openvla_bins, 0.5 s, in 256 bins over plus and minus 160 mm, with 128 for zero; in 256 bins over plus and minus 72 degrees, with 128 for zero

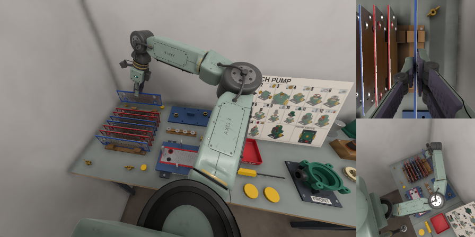R -210 -134 612, -34 60 72, 16 -72 67, 3. Base. Camera 519, 0 -67 -74

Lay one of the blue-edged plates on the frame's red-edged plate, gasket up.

190 158 69 91 124 132 0 128 128 128
